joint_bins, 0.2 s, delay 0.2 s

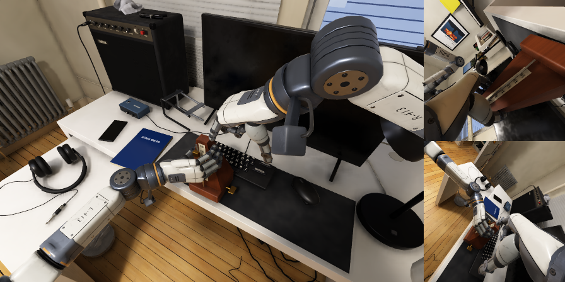R joints 86 64 -54 134 -92 84 -159, 364 -140 1038, 12 -13 -98, 70 71 -1, 72, tips 15 -12 123, 16 106 124, 6 44 74, -10 40 66, -21 39 60. L joints 38 24 -55 85 -49 37 3, 483 -106 904, 71 -71 0, 71 71 0, 50, tips 18 -12 124, 20 -79 125, 4 -75 125, -13 -71 121, -27 -72 110. Torso joints 520. Camera 119 -21 1315, 69 -18 -70, -26 -97 0

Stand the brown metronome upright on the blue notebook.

128 128 128 128 128 128 128 191 128 128 128 128 128 128 128 128 128 128 128 128 128 128 128 128 128 128 128 128 128 128 92 127 128 128 128 128 128 128 128 128 128 128 128 128 128 128 128
